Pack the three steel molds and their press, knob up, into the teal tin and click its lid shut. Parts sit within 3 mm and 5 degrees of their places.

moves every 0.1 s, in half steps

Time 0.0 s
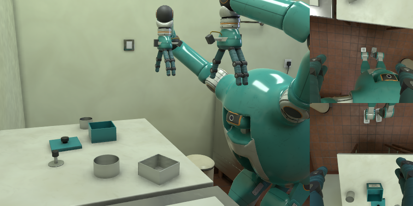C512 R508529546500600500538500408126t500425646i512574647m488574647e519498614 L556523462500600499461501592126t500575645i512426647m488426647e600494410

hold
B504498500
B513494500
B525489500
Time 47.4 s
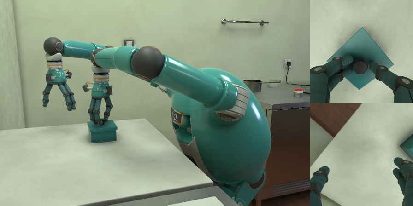C512 R400562520500600500591500459125t500428646i512570647m488570647e443514580 L448570502498600498542502591037t500527645i512473647m488473647e495512443

Rt500495499 L502496501t500526500i500475500m500475500
Rt500497500 L500486500t500527500i500473500m500473500
Rt500498500 L500472500t500528500i500473500m500475500
L503450499t500527499i500472499m500477500
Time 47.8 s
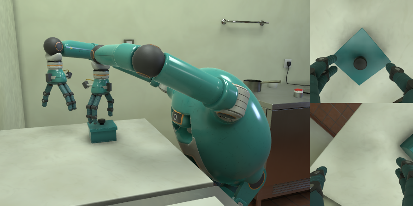C512 R400562520500600500591500459126t500424646i512573646m488574646e443514580 L448566502498600499542502591102t500561646i512441648m488442647e495511444

L506434496t500517500i500481499m500485500
L517436496m500489500e522464500
L529448492t500504500m500493500
L542458486i500499500
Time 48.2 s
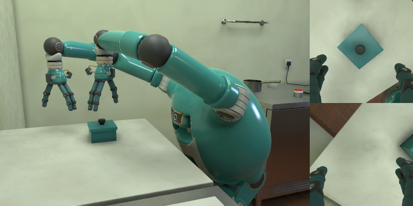C512 R400562520500600500591499459126t500425646i512573646m488574646e443514579 L452554501498600499542502591126t500574646i512426647m488427647e499504443

L553466484
L563478482
L567486483
L553492486
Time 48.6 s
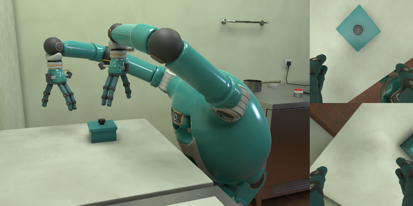C512 R400562520500600500591500459126t500425646i512573646m488574646e443514580 L467548497498600499542502591126t500576646i512426647m488426647e506500435

L534496490
L517500496
hold
L500500500
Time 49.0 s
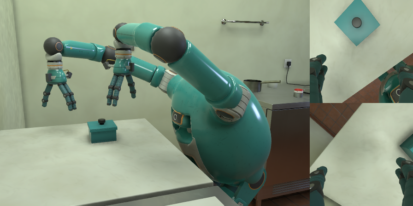C512 R400562520500600500591499459126t500425646i512573646m488574646e443514580 L470548496498600499542502591126t500576646i512426647m488426647e509499433

hold
hold
hold
hold
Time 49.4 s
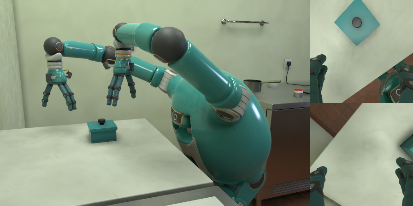C512 R400562520500600500591500459126t500425646i512573646m488574646e443514580 L470548496498600499542502591126t500576646i512426647m488426647e508499433

hold
hold
hold
hold
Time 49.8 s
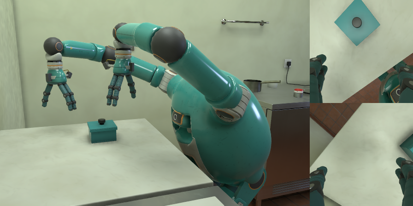C512 R400562520500600500591500459126t500425646i512573646m488574646e443514580 L470548496498600499542502591126t500576646i512426647m488426647e508499433

done
